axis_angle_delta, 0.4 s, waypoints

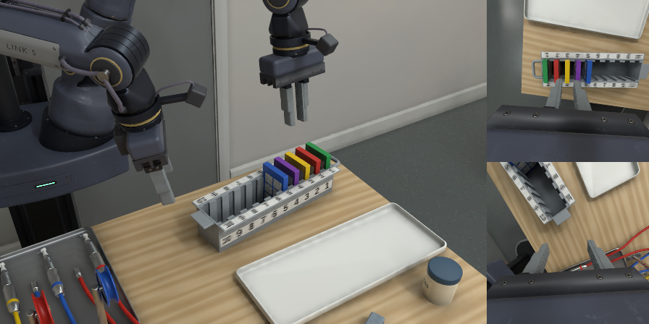R 428 266 987, -2 21 -98, 98 -17 -6, 66. L 333 529 1003, 18 6 -98, 27 -96 -1, 19. Camera 1086 173 1486, -77 26 -58, 32 95 0

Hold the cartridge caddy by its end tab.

right position: -0.4 4.9 -5.9; rotation: 0.13 -0.10 0.99 26.8
left position: 0.1 2.9 -4.4; rotation: 0.09 -0.58 0.81 4.7
